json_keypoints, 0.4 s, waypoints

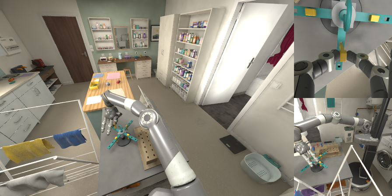R 555 541 1043, -8 0 -100, -95 31 8, 7, tips 0 -16 174, 30 103 174, 0 14 178, -30 102 174. Base. Camera 27 170 1738, 80 12 -58, 14 -99 0
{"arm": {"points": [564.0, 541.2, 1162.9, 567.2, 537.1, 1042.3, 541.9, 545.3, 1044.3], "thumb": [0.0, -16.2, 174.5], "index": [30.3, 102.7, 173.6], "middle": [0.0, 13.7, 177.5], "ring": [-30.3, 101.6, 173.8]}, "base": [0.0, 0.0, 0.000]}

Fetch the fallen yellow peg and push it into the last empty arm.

{"arm": {"points": [564.0, 541.2, 1153.4, 564.1, 538.3, 1033.0, 545.2, 544.5, 1034.5], "thumb": [0.0, 11.1, 159.5], "index": [30.3, 107.6, 170.2], "middle": [0.0, -30.4, 149.6], "ring": [-30.3, 101.2, 174.0]}}
